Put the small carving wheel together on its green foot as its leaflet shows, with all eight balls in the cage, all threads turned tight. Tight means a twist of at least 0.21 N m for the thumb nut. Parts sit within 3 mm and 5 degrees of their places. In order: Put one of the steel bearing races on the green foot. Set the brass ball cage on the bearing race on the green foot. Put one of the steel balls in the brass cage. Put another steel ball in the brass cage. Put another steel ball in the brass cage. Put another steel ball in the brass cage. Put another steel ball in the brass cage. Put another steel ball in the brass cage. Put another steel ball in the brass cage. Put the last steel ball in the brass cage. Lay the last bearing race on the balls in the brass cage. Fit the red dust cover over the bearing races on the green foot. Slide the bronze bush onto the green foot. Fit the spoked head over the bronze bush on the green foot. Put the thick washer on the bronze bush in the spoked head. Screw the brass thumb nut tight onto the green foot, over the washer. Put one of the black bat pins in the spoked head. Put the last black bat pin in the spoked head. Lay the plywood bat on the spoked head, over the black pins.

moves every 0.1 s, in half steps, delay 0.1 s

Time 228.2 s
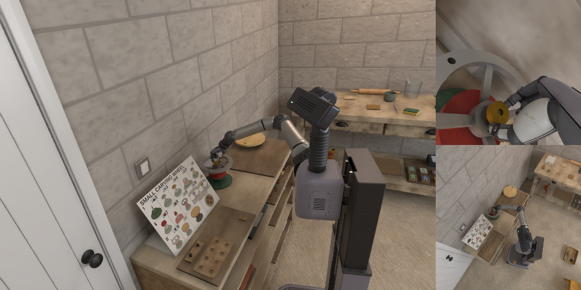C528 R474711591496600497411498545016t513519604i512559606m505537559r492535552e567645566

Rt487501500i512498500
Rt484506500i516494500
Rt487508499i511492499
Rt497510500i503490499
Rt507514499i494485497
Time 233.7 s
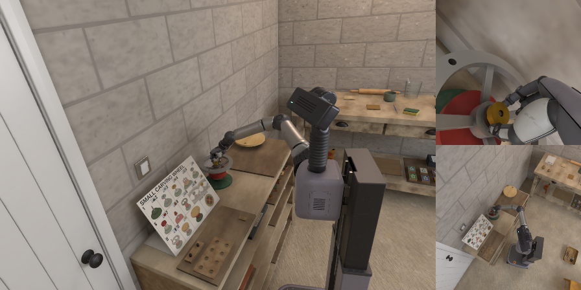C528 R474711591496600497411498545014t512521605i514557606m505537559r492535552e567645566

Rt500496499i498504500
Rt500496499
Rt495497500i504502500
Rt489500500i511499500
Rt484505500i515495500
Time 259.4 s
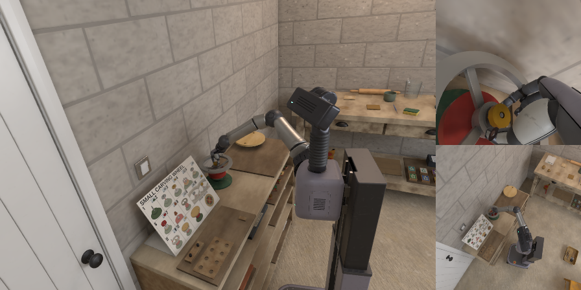C528 R474711589496600498447500585023t513514604i513564606m506536562r492534555e555635558

R499498498500502500500t500505500i500494500
R499498498500504500500
Rt500505500i500494500
R501498497t500504500i500494500
R501498497500502500500t499500500i500498500
R501498497500504500500t501511497i502487496m500500499r500500499
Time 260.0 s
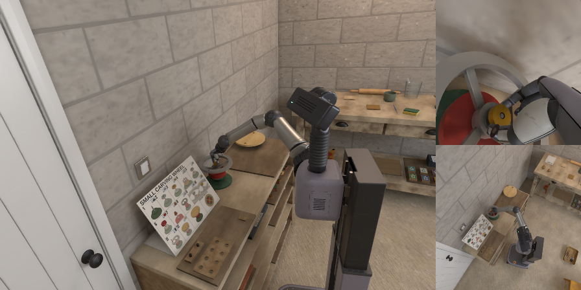C528 R473711590496600497449500586016t513519605i513559606m506536562r492534555e555635557

R501498497499512498500t502523493i503477491m500500497r500500498
R501498497499518498500t503530489i504470487r500500497
R501498497500524500500i505471487m500500497
R504496498498526501500t505530488i505471487m500500497r500500498e484502494
R501498497498526501500r500500498
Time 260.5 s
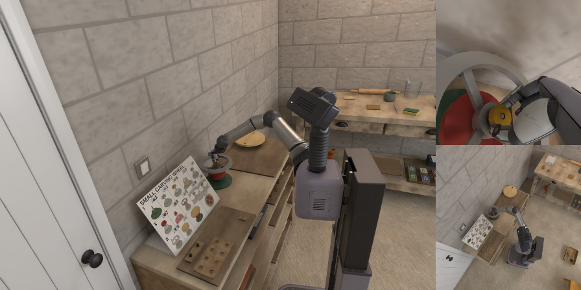C528 R473711590496600497459501591013t510520604i514556605m506536559r492534552e552634556

R502498499499526498500t507530489m500500497r500500498
R504496498499526498500
R504498498499526498500t510530488m500500497r500500498
R504498498500522500500
R504496498500516500500
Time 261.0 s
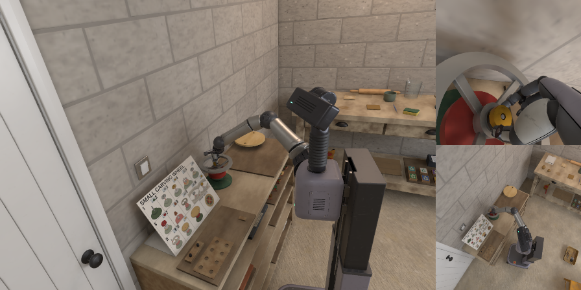C528 R473711590496600497477502597013t507521604i514556605m506536554r492534549e548634553

R504498498500512500500t513530488m500501499r500501499
R503498497500500500500
Rt515530488r500501499
hold
Rt516530488r500501499
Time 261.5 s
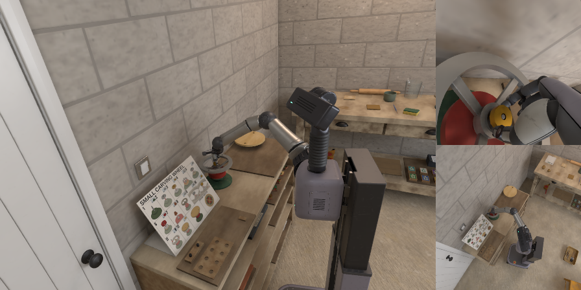C528 R473711589496600497480502598013t506521604i515556605m506537553r492535548e547634553

hold
Rt513527490i502474489
Rt506512498i500489497
R501498497t499499500i499501500r500499500
R499498498t499498500i498502500
R501494497500500500500t500497500i499503500
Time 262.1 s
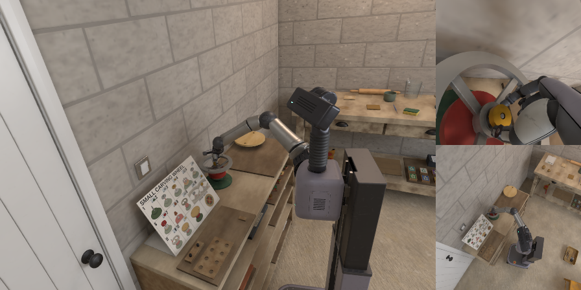C528 R473711590496600497480502598015t507520604i516557606m506537553r492535547e547634553

R503480497500496500500t501496500i500503500
R501462493500490500500t504491500i499509500m500499503r500500503
R496446471502478499500t504494500i498507500m500500505r500499505
R490438445502468499500t504497500i498504499m500500505r500500506
R484456411503462501500t503500500m500500505r500499505e524468491
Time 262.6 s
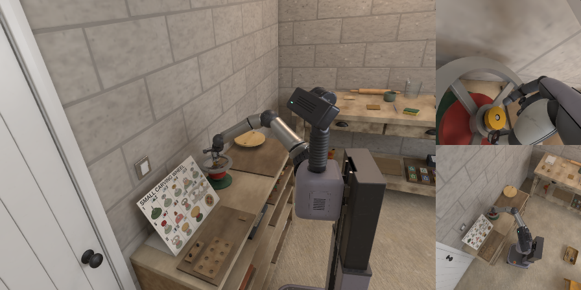C528 R473705587497600497472502596027t510512604i514567606m506537557r492534551e551630552

R480482388502462499500i499500500m500500504r500500503e509474487
R478506374502464499500r500500502e494480481
R476516370500466500500m500500502e482482475
R477520368500466500500e476484471
R477520368500466500500e470486468
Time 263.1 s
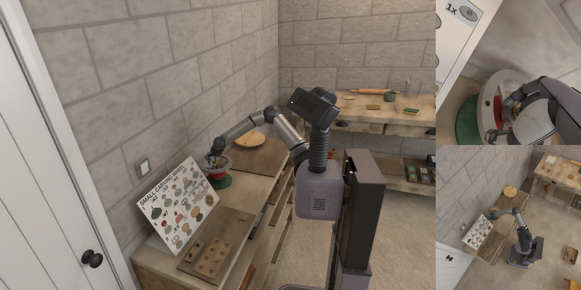C528 R469702565497600498449501586027t512512604i512567605m506537562r492534555e551626549

R477520368500466500500e465490466
R475520368500466500500e461492463
R475520368500466500500e459496459
R476520370502466499500e456498456
R478520369502464499500e454502453
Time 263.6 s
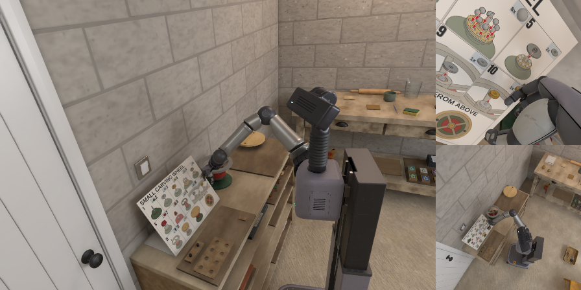C528 R464707536498600498428500570027t512512604i512567605m506537562r492534555e543623541

R478518369500464500500e455504450
R477520368500464500500e454508446
R475518368500466500500e453512445
R475520368500466500500e452516443
R476520370500466500500e455518439
